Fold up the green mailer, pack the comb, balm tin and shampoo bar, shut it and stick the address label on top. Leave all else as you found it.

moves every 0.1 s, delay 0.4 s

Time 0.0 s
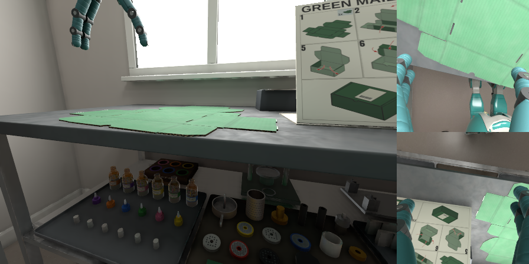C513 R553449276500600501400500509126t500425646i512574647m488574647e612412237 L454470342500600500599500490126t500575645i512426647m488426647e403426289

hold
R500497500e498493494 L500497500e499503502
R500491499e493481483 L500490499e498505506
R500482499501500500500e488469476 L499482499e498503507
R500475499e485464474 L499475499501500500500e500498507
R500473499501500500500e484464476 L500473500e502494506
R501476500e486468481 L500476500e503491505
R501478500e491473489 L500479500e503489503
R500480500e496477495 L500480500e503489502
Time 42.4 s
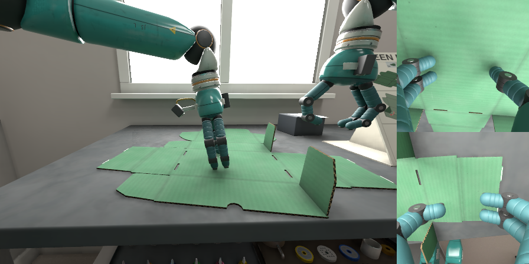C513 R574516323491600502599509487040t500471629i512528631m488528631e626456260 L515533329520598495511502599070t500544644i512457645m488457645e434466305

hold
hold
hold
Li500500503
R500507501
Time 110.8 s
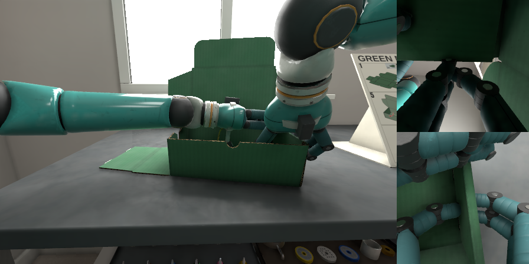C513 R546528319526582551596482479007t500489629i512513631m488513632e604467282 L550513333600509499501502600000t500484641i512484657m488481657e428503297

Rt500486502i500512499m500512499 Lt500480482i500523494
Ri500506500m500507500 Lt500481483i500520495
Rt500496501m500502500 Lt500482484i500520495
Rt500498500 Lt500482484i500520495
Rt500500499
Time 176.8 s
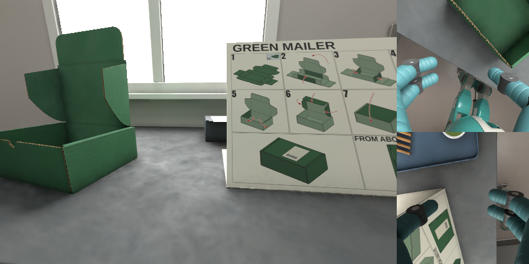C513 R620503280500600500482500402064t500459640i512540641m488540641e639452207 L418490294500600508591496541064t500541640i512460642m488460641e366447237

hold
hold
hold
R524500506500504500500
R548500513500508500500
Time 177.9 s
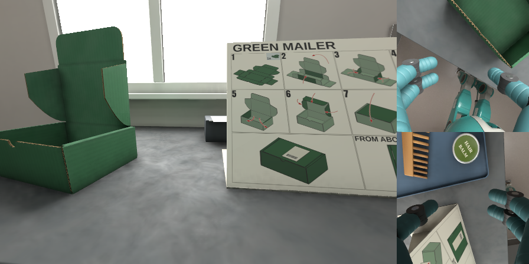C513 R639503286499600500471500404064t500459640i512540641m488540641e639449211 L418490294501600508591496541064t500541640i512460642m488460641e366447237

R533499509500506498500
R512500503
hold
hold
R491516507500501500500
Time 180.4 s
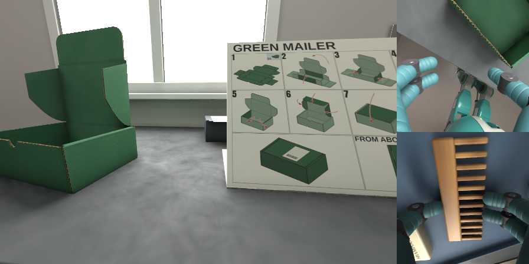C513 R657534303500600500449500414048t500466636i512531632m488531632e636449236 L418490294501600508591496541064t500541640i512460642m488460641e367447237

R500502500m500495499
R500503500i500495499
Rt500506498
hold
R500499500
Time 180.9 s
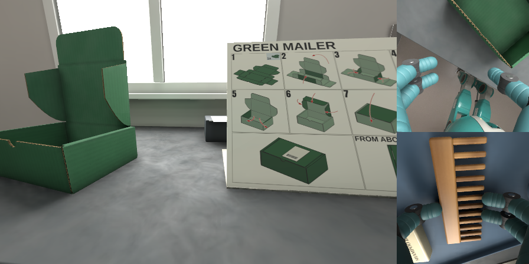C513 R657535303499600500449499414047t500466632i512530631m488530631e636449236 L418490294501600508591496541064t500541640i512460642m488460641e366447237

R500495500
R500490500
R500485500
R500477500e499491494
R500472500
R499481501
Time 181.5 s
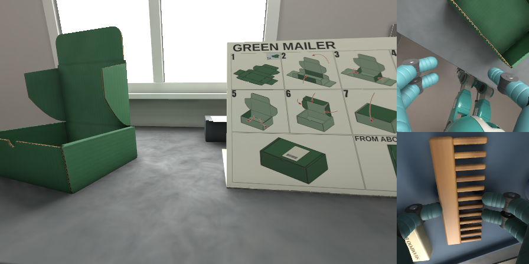C513 R656533303499600499449499414047t500466631i512530632m488530632e636449235 L418490294501600508591496541064t500541640i512460642m488460641e366447237

R500494500
hold
hold
R495478483500497500500
R488457467500494501500
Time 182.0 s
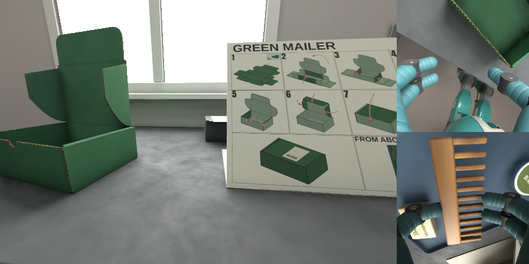C513 R657523303500600500449500414047t500466631i512530632m488530632e636446233 L418490294501600508591496541064t500541640i512460642m488460641e366447237

R474455464500493501500
R458465471500492501500
R444478481499492500500
R436488489499492500500
R432494495499493501500
R431496499499495501500
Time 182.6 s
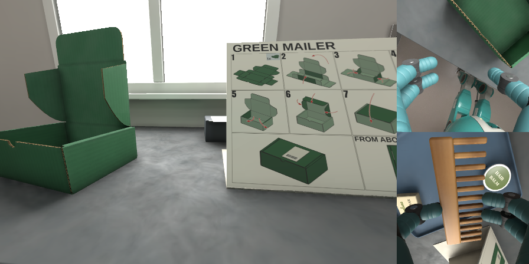C513 R649507290500600501457500410047t500466631i512530632m488530632e639448214 L418490294501600509591496541064t500541640i512460642m488460641e366447238

R431498503499496501500
R431499507
R431499509500498501500
R431500509e486478543
R431500509
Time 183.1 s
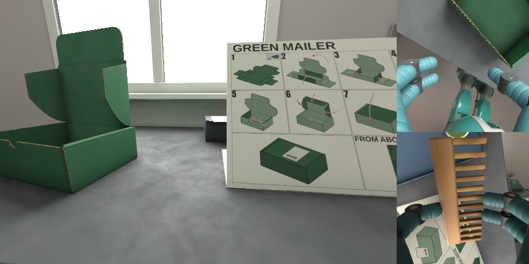C513 R614502285501600500468500405047t500466631i512530632m488530632e638446216 L418490294501600508591496541064t500541640i512460642m488460641e366447237

R432498510500499501500
R432500509
R431501509500499502500e462478551
R431501508e455479549
R431500507e451483546
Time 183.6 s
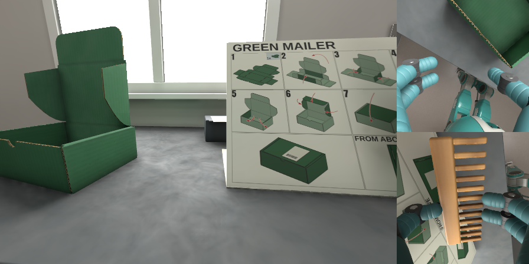C513 R577501289501600500470501405047t500466631i512530632m488530632e629434240 L418490294500600508591496541064t500541640i512460642m488460641e366447237

R431501506e447488543
R432502506e443490538
R432502506e442492532
R432502505e439497528
R432502505e438500523
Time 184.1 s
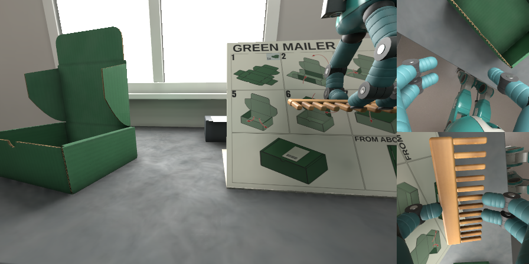C513 R540502293501600500471500404047t500466631i512530632m488530632e604424266 L418490294500600508591496541064t500541640i512460642m488460641e366447237

R433502505501499501500e437502517
R433502505
R437502504
R461501502
R488500501
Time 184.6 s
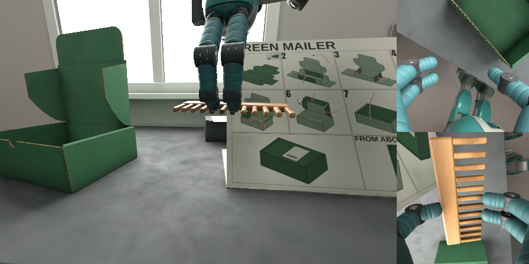C513 R503504295501600499472500404047t500466631i512530632m488530632e570423281 L418490294500600508591496541064t500541640i512460642m488460641e366447237

hold
hold
hold
hold
B500501500
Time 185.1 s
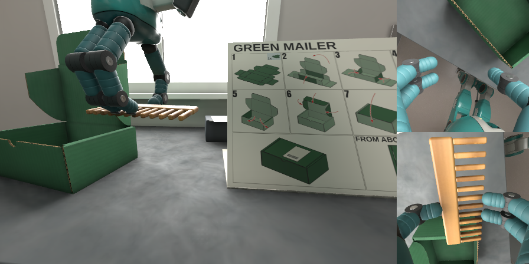C513 R482504296500600500472500404047t500466631i512530632m488530632e554425283 L418490294501600508591496541064t500541640i512460642m488460641e366447237

B500504500
B500509500
B500514500
B500519500
B500523500
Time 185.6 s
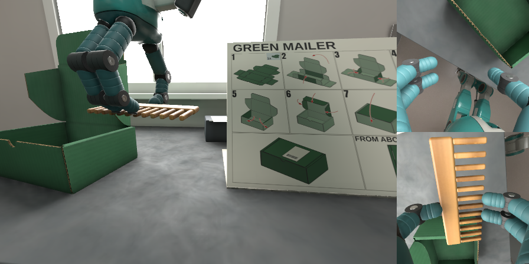C513 R482504296500600500472500404047t500466631i512530632m488530632e554425283 L418490294501600508591496541064t500541640i512460642m488460641e366447237

B500526500
B500529499
B501532499
B501534500
B500535500
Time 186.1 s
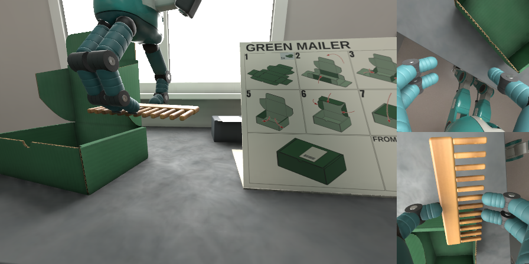C513 R483504296499600500472500404047t500466631i512530632m488530632e553425283 L418490294500600508591496541064t500541640i512460642m488460641e365447237

B500536500
B500537500
B500537500
B500536499
B500534499
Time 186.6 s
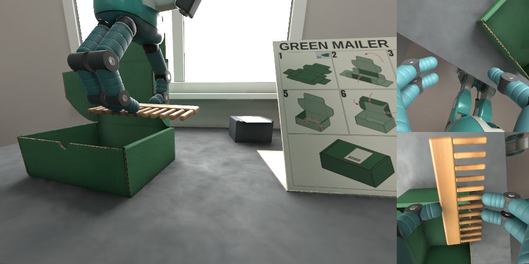C513 R483504296500600500472500404047t500466631i512530632m488530632e552425283 L418490294501600508591496541064t500541640i512460642m488460641e364447237

B500532500
B501530500
B501527500
B500523500
B500519500
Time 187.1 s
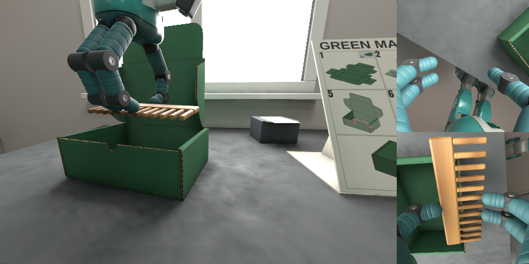C513 R483504296500600500472500404047t500466631i512530632m488530632e553425283 L418490294501600508591496541064t500541640i512460642m488460641e365447237

B500515500
B500510500
B500506500
hold
hold
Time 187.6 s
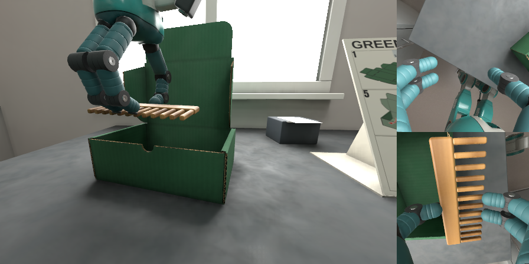C513 R483504296500600500472500404047t500466631i512530632m488530632e554425283 L418490294501600508591496541064t500541640i512460642m488460641e366447237

hold
hold
hold
R507504515
R516508531
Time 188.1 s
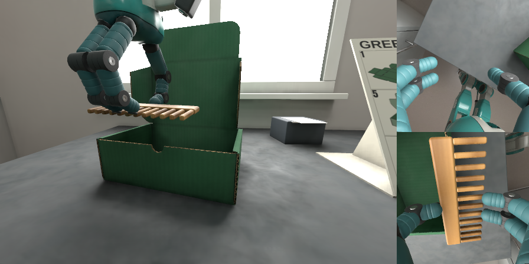C513 R483504296500600500472500404047t500466631i512530632m488530632e554425283 L418490294501600508591496541064t500541640i512460642m488460641e366447237

R520512536
R519514534500500499500
R519520528
R519527521
R514534512
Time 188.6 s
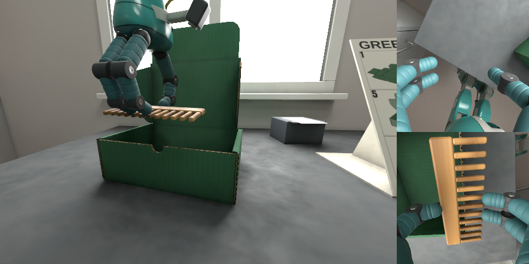C513 R487506305499600500472500404047t500466631i512530632m488530632e558430285 L418490294501600508591496541064t500541640i512460642m488460641e366447237

R508539505
R504539501
R502535499
R501526499
R500517500t500505499i500496499m500496499
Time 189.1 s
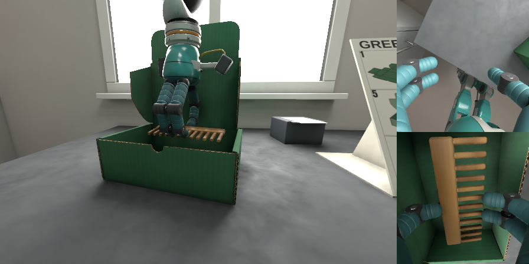C513 R495521317500600500472500404047t500466631i512530632m488530632e561440290 L418490294501600508591496541064t500541640i512460642m488460641e366447237

Rt500502500i500499500m500499500
R500499500t500499501i500501501m500501500
R500497500t500498503i500502504m500502500
R500496500t500496505i500503505m500504501
R500497500t500498504i500503505m500506505
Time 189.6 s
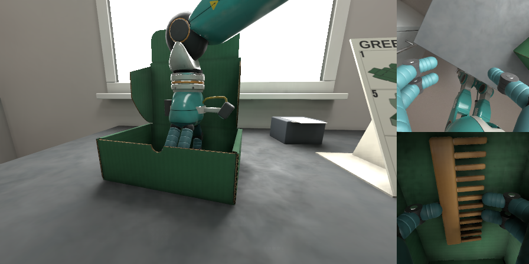C513 R496535317500600500472500404047t500466631i512530632m488530632e560446291 L418490294501600508591496541064t500541640i512460642m488460641e366447237

R500498500t500498502i500503502
Rm500503504
Ri500502500
R499496500t500499501i500503501m500501502
R499474500
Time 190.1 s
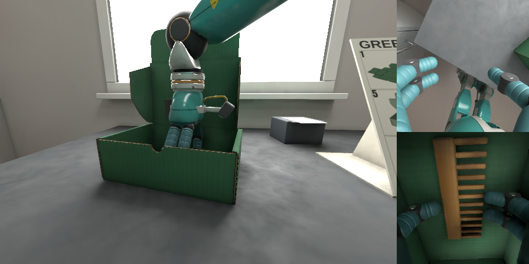C513 R496534317500600500472500404055t500463636i512534637m488535635e561446291 L418490294501600508591496541064t500541640i512460642m488460641e366447237

R497450499i500502501e501471491
R490443489t500499501
R485449476
R490463461500498500500
R502477451499496500500
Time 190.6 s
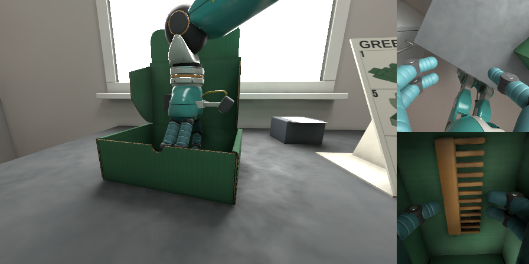C513 R496526317500600500472500404059t500462637i512537638m488538638e561439289 L418490294501600508591496541064t500541640i512460642m488460641e366447237

R526488459499494500500
R547495473499492500500t500498503i500504506m500504506
R559498485499491500500t500497506
R562499491499490500500i500504506m500504506e559498480
R563500493499490500500
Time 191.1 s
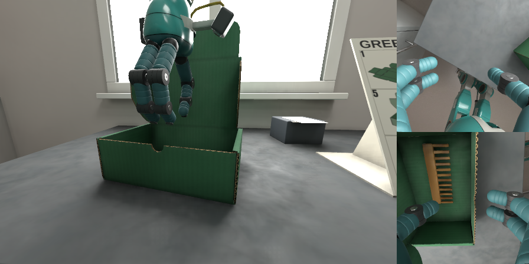C513 R494505299500600500476500403060t500461638i512538638m488538639e568425282 L418490294501600508591496541064t500541640i512460642m488460641e366447237

R563500494500491499500m500500501
R563500494500491499500t500499500
R562499494500490499500t500499500
R563500494499489499500e548513459
R563501494499488499500e543514455
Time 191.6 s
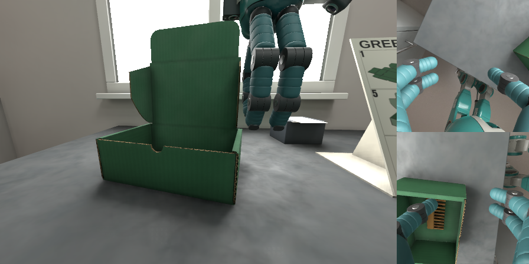C513 R526504292499600500494500400069t500457644i512543645m488543645e600425270 L418490294501600508591496541064t500541640i512460642m488460641e366447237

R562501493500487499500t500499500e539517452
R562501492500486499500e534519451
R562501493500485499500e528519451
R562502493500485499500e522519452
R563502493500485499500e517519454
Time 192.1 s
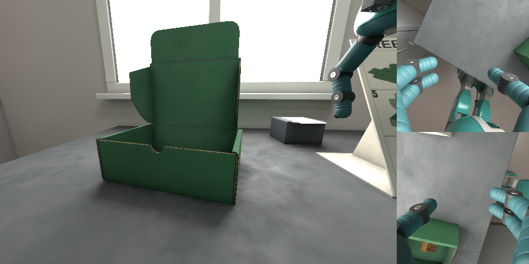C513 R560503289499600500514500401070t500457644i512543645m488543645e626434247 L418490294501600508591496541064t500541640i512460642m488460641e366447237

R562501493500484499500e512516458
R562502493500484499500
R562502493500485499500
R563503494500486499500
R562503495500486499500
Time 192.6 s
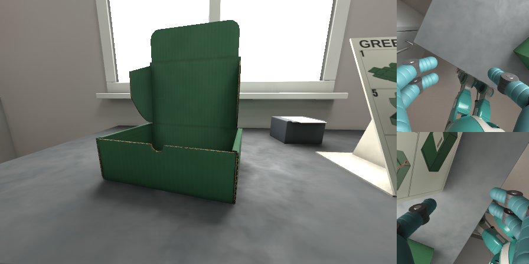C513 R595504286500600500541500409070t500456644i512543645m488543645e637444221 L418490294501600509591496541064t500541640i512460642m488460641e366447237

R562504495500485499500
R562504495500485499500
R562503496500486499500
R562503496500486499500e501502504
R562503496500486499500e501502509
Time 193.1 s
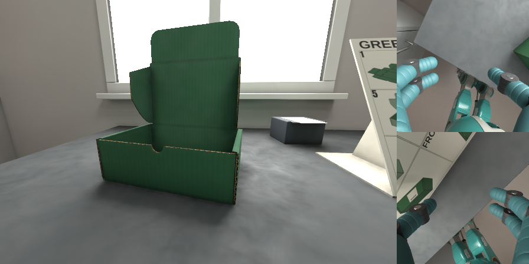C513 R628505283499600500564501424070t500456644i512543645m488543645e639449207 L418490294501600508591496541064t500541640i512460642m488460641e366447237

R561503497500486499500
R561503497500486499500
R557502497501486499500
R536501499501491498500
R512500501
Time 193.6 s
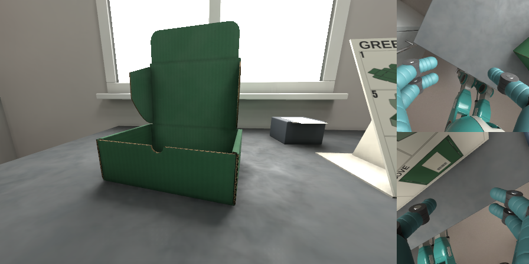C513 R663507281499600500582501443070t500456644i512543645m488543645e639449211 L418490294501600509591496541064t500541640i512460642m488460641e366447237

hold
hold
hold
hold
R500500501
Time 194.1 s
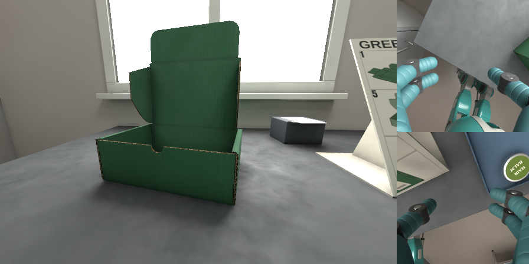C513 R682508280500600500590500456070t500456644i512543645m488543645e638447218 L418490294501600508591496541064t500541640i512460642m488460641e366447237

R500501501
R500501501
hold
hold
hold
B500496500
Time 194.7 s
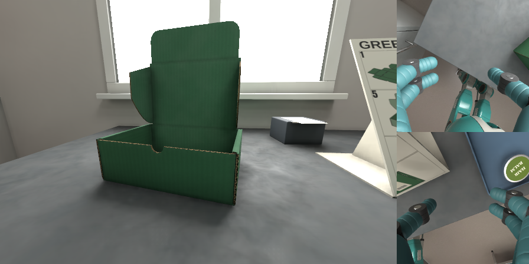C513 R682509280500600500590500456070t500456644i512543645m488543645e638447219 L418490294501600508591496541064t500541640i512460642m488460641e366447237

B500489500
B500482499
B499476499
B499471499
B499468499
B500467499
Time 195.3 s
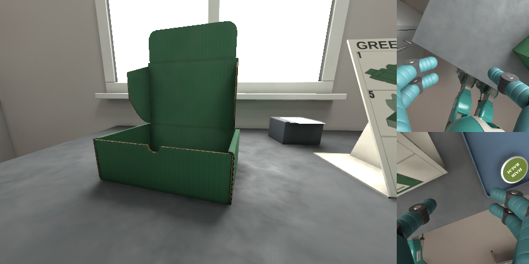C513 R682508280501600500590500456070t500456644i512543645m488543645e639447219 L418490294501600508591496541064t500541640i512460642m488460641e367447237

B500469499
B499472499
R499499500 B499476499
B500481499
B500488500
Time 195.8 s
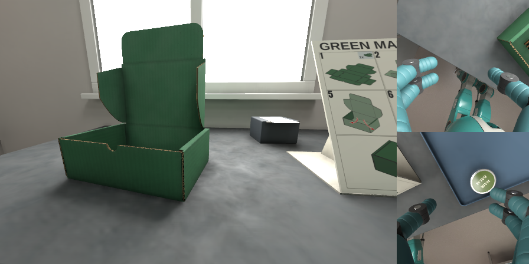C513 R682509281500600500590500456070t500456644i512543645m488543645e638447219 L418490294501600508591496541064t500541640i512460642m488460641e366447237

hold
hold
hold
hold
hold
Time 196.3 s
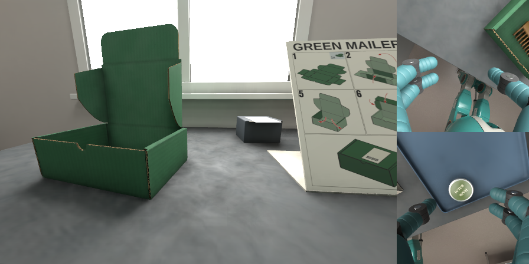C513 R682509281500600500590500456070t500456644i512543645m488543645e638447219 L418490294500600508591496541064t500541640i512460642m488460641e366447237

hold
hold
hold
R497519496500497500500
R495538493500494500500
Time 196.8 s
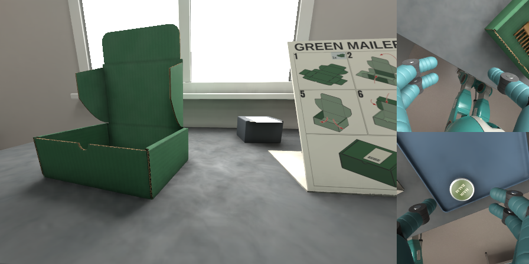C513 R682509281500600500590500456070t500456644i512543645m488543645e638447219 L418490294501600508591496541064t500541640i512460642m488460641e366447237

R495545492500494500500
R496542495500495500500
R498535497
R500525499t500503496i500496494m500496494
R500514500t500508491i500488485m500488485
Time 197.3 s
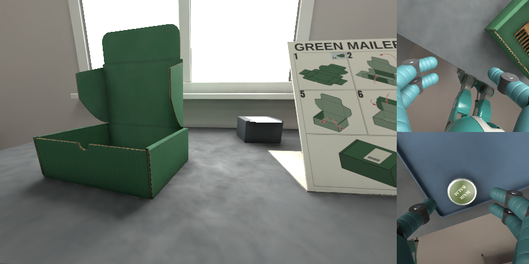C513 R680522278500600500593500462070t500456644i512543645m488543645e639449217 L418490294501600508591496541064t500541640i512460642m488460641e366447237

R500507500t500512486m500488486
R500505500t500511489i500490491m500489491
R500503500t500507494i500490497m500490497
R500502500t500502504i500501501m500500501
Rt500500508i500499501m500499501
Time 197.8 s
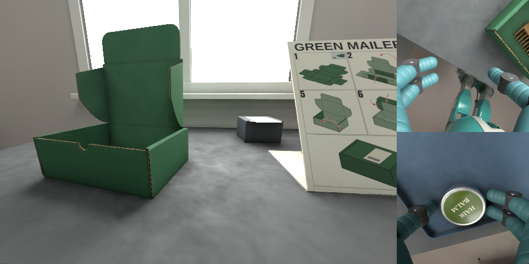C513 R679534278500600500593500464052t500463636i512532634m488532634e639450220 L418490294501600508591496541064t500541640i512460642m488460641e366447237

Rt500505506i500498500m500498500
Rm500496499
Rt500506499i500493496m500493496
Rt500507496m500492496
hold
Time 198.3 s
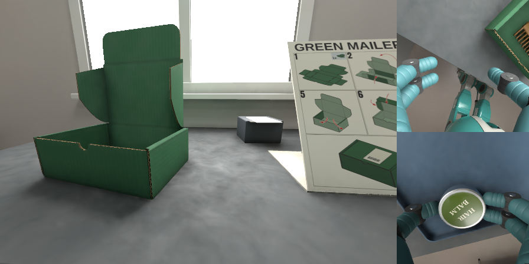C513 R679534278500600501593501464050t500465637i512531633m488532633e639450220 L418490294501600509591496541064t500541640i512460642m488460641e367447237

Rt500507496i500495498m500495498
Ri500496499
R501496500
R500488500
R494475501500505500500
